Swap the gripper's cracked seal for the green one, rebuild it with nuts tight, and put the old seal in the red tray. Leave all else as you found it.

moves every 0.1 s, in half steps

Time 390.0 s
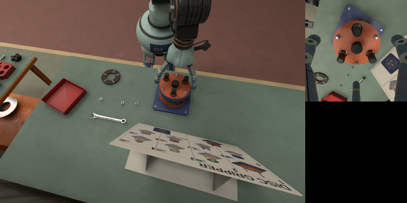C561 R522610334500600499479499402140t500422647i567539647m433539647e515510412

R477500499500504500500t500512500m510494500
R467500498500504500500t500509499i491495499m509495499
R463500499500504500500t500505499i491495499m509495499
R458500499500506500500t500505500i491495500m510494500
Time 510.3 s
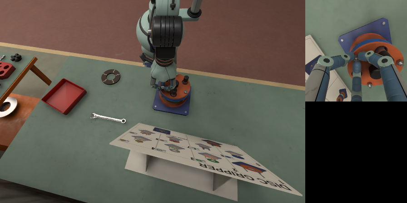C561 R509623330500600499594501534010t500487647i511506646m489508647e511515404

R501500498500604500500m504494497
R500500500500604500500
R500500500500604500500
R500500500500604500500
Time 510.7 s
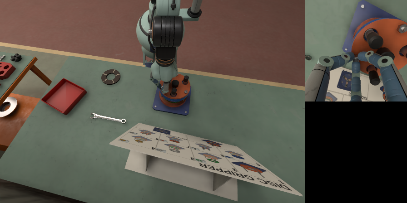C561 R509623330500600499590500457010t500487646i511506646m488506646e511515404

R500500500500604500500
R500498500500604500500
R500500500500604500500
R500500500500604500500
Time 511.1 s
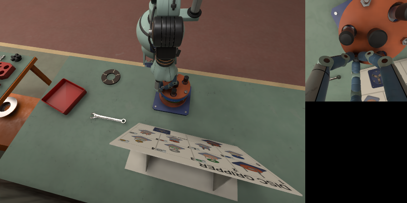C561 R509623330500600499534499406010t500488646i511506646m488506646e511515404

R498498499500604500500
R498500499500604500500
R500500500500606500500
R500500500500604500500
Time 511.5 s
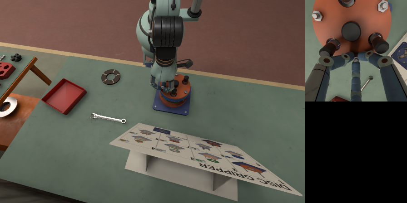C561 R509623329500600499457499410010t500487646i511506646m489506646e511515404

R500500500500604500500
R500500500500604500500
R498498499500604500500
R498498499500606500500
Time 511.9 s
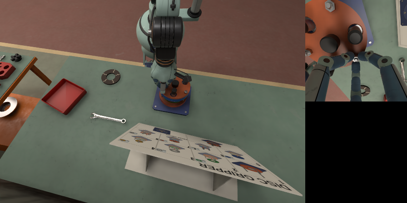C561 R509623329500600499406500466010t500487647i511506646m488506646e511515404

R500500500500604500500
R500500500500604500500i495498498
R500498500499604502500
R500500500499604502500
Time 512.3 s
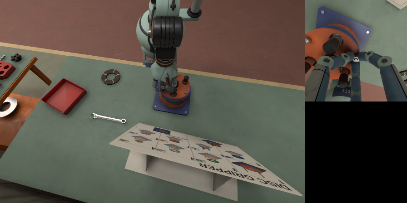C561 R509623329500600499409500543010t500487647i511506646m488506646e511515404

R500500500500604500500
R500498500500604500500
R500500500500606500500
R500500500500598500500t500504498i496497498m504497497
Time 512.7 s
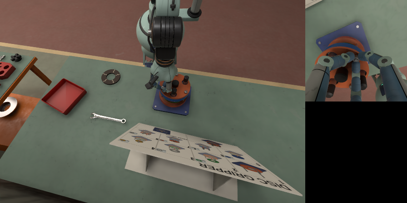C561 R509623329500600499466501594010t500488646i512506647m488506647e511515404

R500498500500560500500t500501499i498499499m502499499
Rt500499500i500502500m499500500
Rt500497500i502503500m498501500
R499500502500500500500t500496500i503503500m497501500
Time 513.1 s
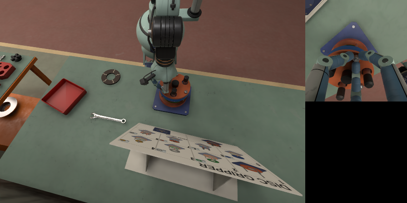C561 R509623329500600499482501598013t500486647i513507647m487507647e511515404

hold
R500500500
hold
Rm500501500
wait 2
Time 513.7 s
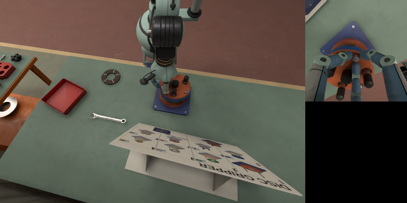C561 R509623329500600499483501598019t500483646i515508647m485509647e511515404

R500498500500456500500
R500496500500412500500
R500498500500396500500
R500500500500398500500
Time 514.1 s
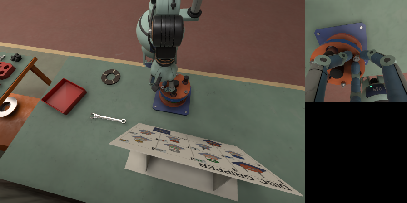C561 R509623329500600499429500571017t500483646i515508647m486507646e511515404

R499502502500396500500
R499500502500394500500
R500500500500396500500
R500500500500396500500
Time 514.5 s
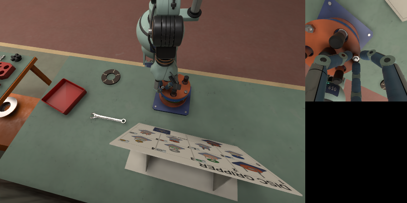C561 R509623329500600499400500500018t500483646i515508647m485509647e511515404

R500500500500396500500
R500500500501396498500
R500500500501396498500
R500500500500396500500
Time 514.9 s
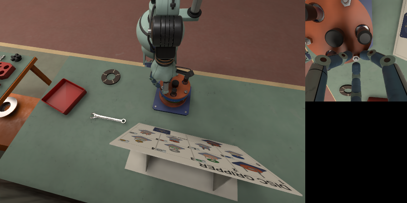C561 R509623329500600499429500429018t500483646i515508647m485509647e511515404

R500500500500396500500
R500500500500396500500
R500500500500396500500
R500500500500398500500
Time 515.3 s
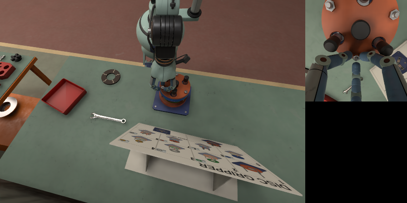C561 R509623329500600499490499400017t500483646i512509646m485509647e511515404

R502500501500396500500
R503500499500396500500i503500500
R501500498500394500500
R500500500500396500500
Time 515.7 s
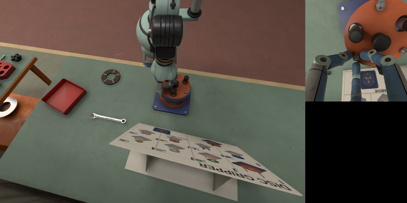C561 R509623329500600499571499429019t500483646i515509646m485509647e511515404

R499500502500396500500
R500500500500396500500
R500500500500396500500
R500500500500398500500
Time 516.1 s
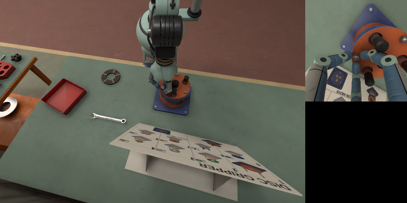C561 R509622329501600499600499500018t500483646i514510646m485509647e511515404

R500500500500396500500
R499502502500396500500i502499501
R499502502500396500500
R502502501499396502500
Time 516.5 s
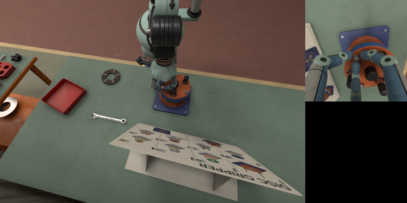C561 R509623329500600500571500570018t500483646i515509647m486508646e511515404

R502502501499396502500m499502500
R500500500500404500500m499501500
R500500500501440498500
R500504500t500504500i496497500m504498500
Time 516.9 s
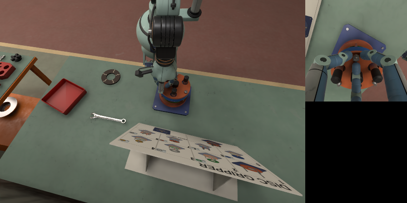C561 R509623329500600500524500597019t500483646i515509647m485509646e511515404

hold
Rt500505500i496497500m504497500
Rt500501500i495497500m504497500
Rt500503499i496498498m504498498
Rt500505497i494497496m506496496
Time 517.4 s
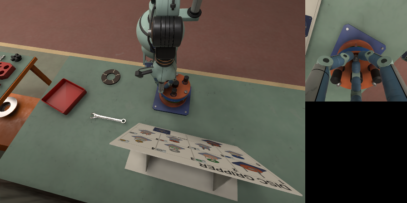C561 R509623330500600500523500597012t500486647i512506647m488507647e511515404

R500502500498506499500
R500500500500542500500
R500498500500582500500
R500500500499602502500m505497497
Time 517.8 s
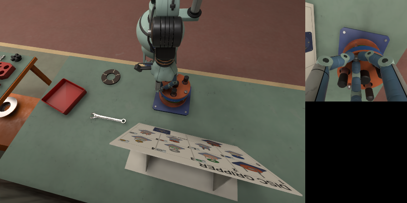C561 R509623329500600499560501580010t500487646i511506646m489507646e511515404

R500500500499604502500
R500498500500604500500
R500498500500604500500
R501500498500606500500
